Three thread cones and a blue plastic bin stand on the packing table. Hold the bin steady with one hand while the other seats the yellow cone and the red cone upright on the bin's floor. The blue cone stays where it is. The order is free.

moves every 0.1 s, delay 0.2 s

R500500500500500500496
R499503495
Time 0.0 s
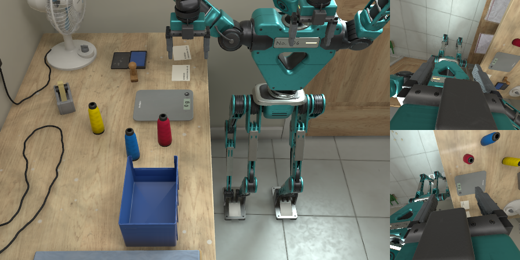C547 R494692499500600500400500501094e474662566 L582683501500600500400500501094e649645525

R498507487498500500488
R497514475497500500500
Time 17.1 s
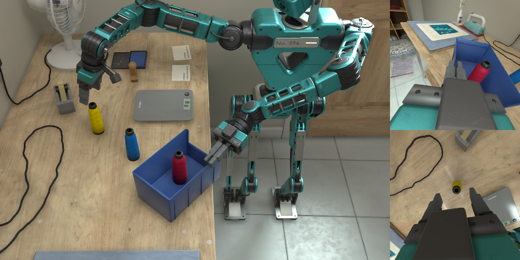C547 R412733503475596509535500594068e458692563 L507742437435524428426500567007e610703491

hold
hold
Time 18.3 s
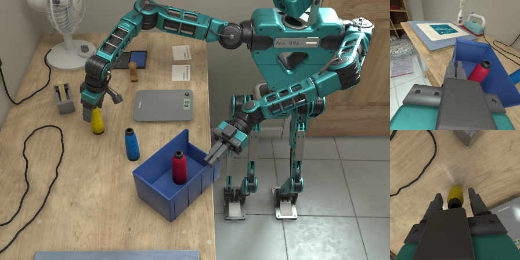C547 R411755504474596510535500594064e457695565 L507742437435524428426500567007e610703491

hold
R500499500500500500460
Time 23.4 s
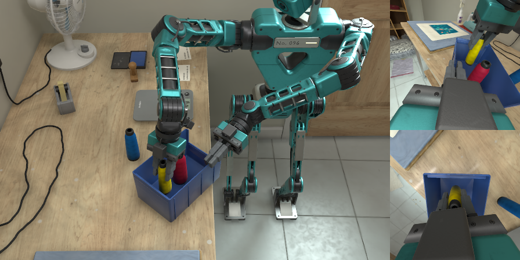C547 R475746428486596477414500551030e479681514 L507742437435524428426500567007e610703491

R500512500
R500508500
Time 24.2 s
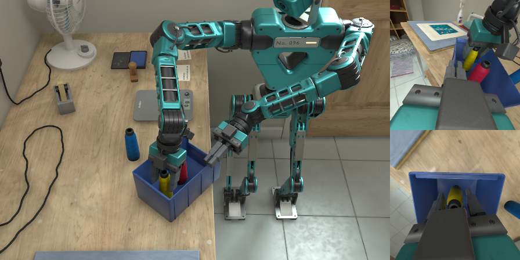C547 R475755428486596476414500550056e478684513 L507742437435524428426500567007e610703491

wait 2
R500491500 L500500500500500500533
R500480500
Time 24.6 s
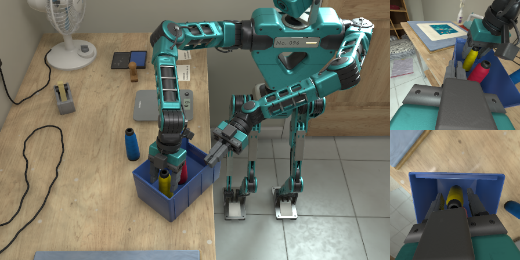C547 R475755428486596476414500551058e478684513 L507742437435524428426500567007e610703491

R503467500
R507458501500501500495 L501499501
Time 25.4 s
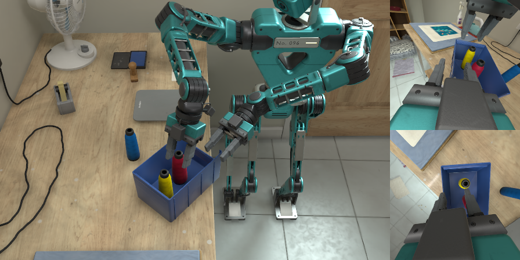C547 R488729429476592469419499559041e483672517 L513736444435524428426500567052e615697490

R520513502496505503500e503505492 L519485522
R510515501 L512490514
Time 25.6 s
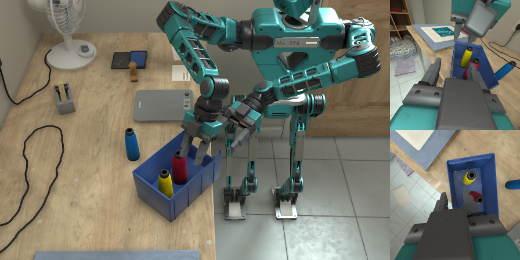C547 R496729430469588464424499565039e483671517 L519731450435524428426500567070e621691489

R503511500 L505496506
L501499502
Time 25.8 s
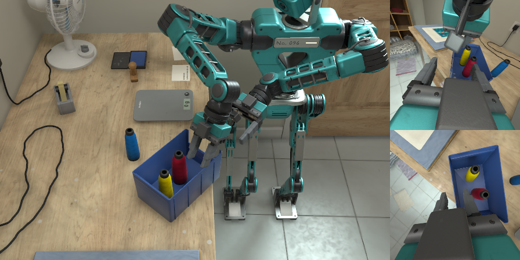C547 R500732430466586463426499567039e484672515 L522728454435524428426500567088e626686490

hold
hold
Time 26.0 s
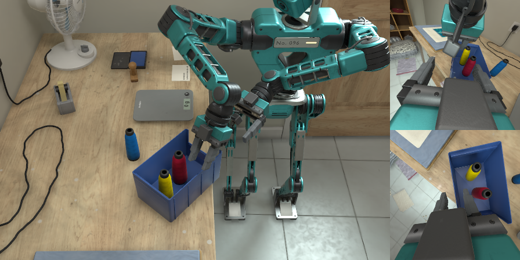C547 R500734430466587463426499567039e485673514 L523727455435524428426500567094e627685490

R500508500
R500518500
R500526500
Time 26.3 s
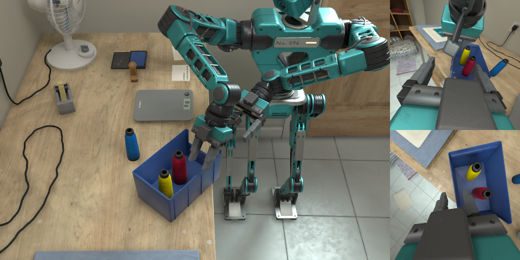C547 R500734430466587463426500567039e485673514 L523727455435524428426500567094e627685490

R500528500500500500491
R500524500
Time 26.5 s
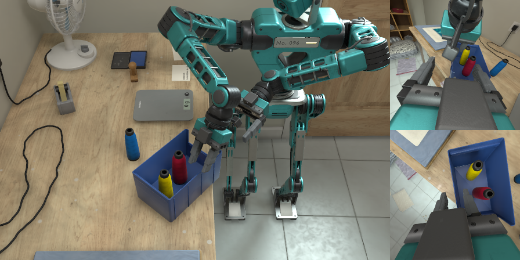C547 R500738430466587463426500567039e484674514 L523727455435524428426500567094e627685490

R500518500
R500510500
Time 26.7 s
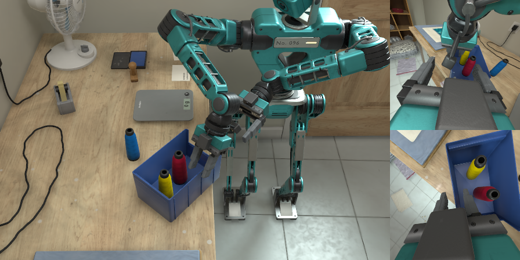C547 R500744430466587463426500567039e484676512 L523727455435524428426500567094e627685490

hold
hold
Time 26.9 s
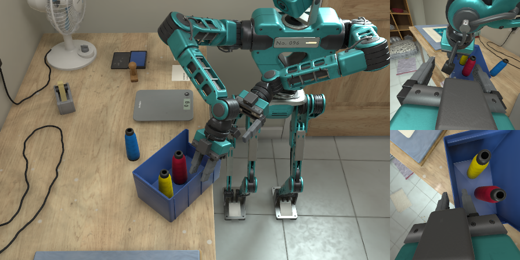C547 R500749430466587463426500567030e485677511 L523727455435524428426500567094e627685490

R501499500500500500470
hold
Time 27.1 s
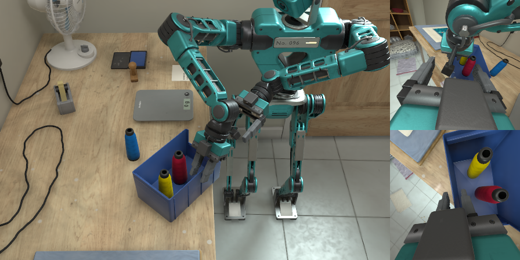C547 R500749430466587463426500567030e485677511 L523727455435524428426500567094e627685490

hold
hold
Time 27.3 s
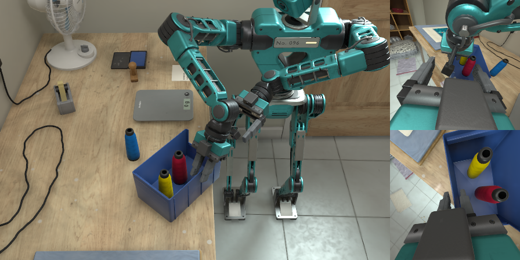C547 R500749430466587463426500567022e485677511 L523727455435524428426500567094e627685490

R499500500
hold
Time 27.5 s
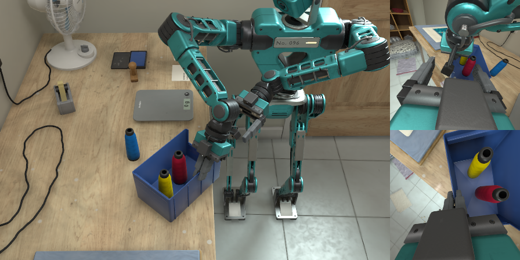C547 R500749430466587463426500567007e485677511 L523727455435524428426500567094e627685490

hold
R498500500500499500500
R497500500500497500500
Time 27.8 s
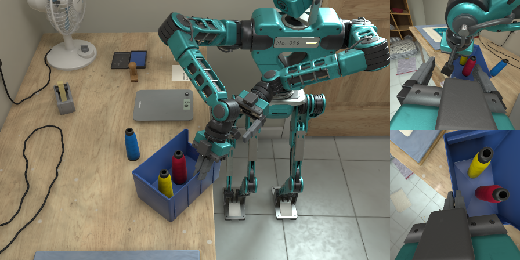C547 R500749430466587463426500567007e485677511 L523727455435524428426500567094e627685490

R496500500499496500500
R495500500499495499500
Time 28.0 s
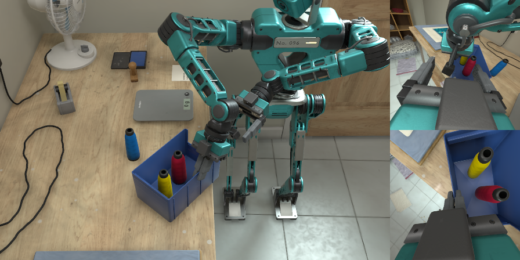C547 R500749430467587463425499566007e484677511 L523727455435524428426500567094e627685490

R495499500500494500500
R494499500500493500500
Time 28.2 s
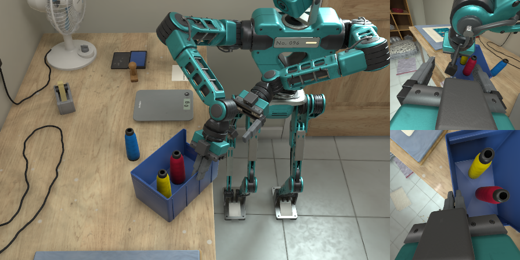C547 R499749430468586461423500564007e483677512 L523727455435524428426500567094e627685490

R495499500500493500500
R495499500500493500500 L500500500
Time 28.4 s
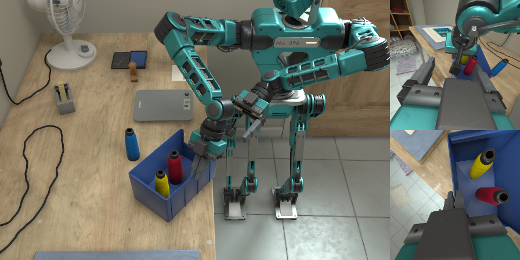C547 R498749430470587460420500560007e482678513 L523727455435524428426500567094e627685490

R495499499500493500500
R496499499500493500500
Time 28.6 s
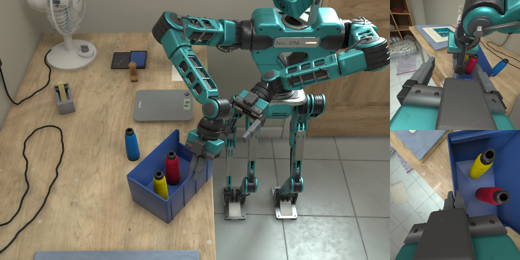C547 R497749430472587459417500556007e480678515 L523727455435524428426500567094e627685490

R496499499500494499500
R496499499500494499500
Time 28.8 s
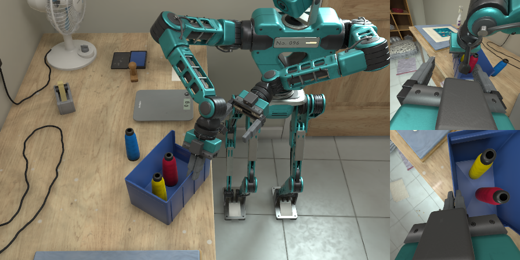C547 R495749430474587457414499551007e478679516 L523727455435524428426500567094e627685490

R496500498500492499500 L502500499
R495500498500490499500e488510508
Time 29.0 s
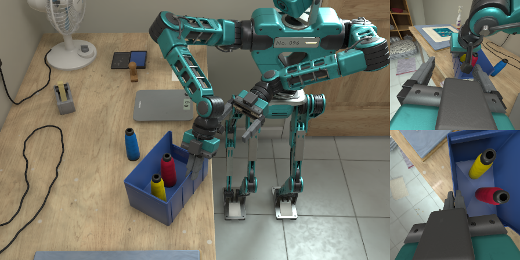C547 R495749430475587457413499549007e477679517 L523727456434524428426500568094e627685490

R494500498500489498500e486511510
R495500498500492499500
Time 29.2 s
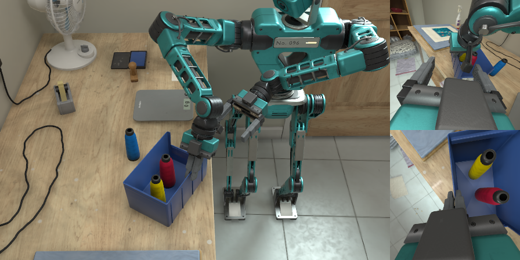C547 R494749429476586456411499545007e477679517 L523727456434524429426500568094e626685490

R496500497500493500500
R496500497500493500500
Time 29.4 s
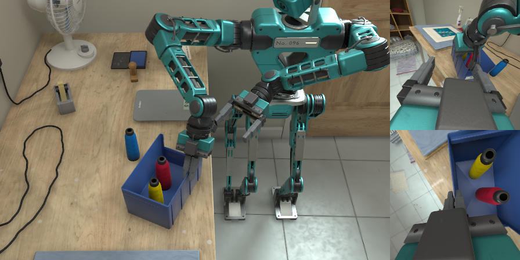C547 R492749429481587454407500538007e474682519 L523727455435524428426500567094e627685490

R496499498500493500500
R495499497500493499500
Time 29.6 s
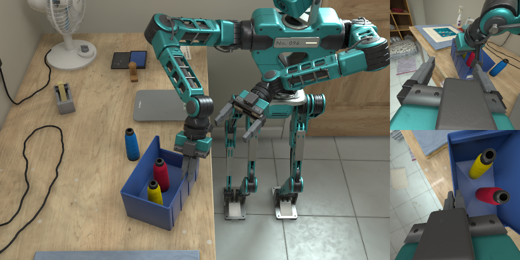C547 R492749429483586453405499533007e473683520 L523727455435524428426500567094e627685490

R495499496500493499500
R495500496500493500500
